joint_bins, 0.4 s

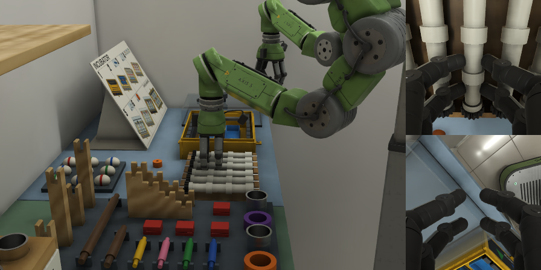R joints 32 -31 85 58 121 147 -77, 392 -390 962, 0 0 -100, -97 24 0, 14, tips 18 -15 147, 18 15 147, -18 15 146, -18 -15 146. L joints -13 -44 64 86 50 -135 -4, 352 136 879, 0 0 -100, -39 92 0, 14, tips 19 15 146, 18 -15 146, -18 -15 146, -18 15 146. Torso joints 759. Base. Camera -149 1117 1363, 44 -83 -34, -88 -47 -2

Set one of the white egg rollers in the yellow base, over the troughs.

128 128 128 128 128 128 128 29 128 128 128 128 128 128 128 128 128 128 128 128 108 128 176 97 154 95 173 0 128 128 128 128 128 128 128 128 128 128 128 128 128 128 128 128
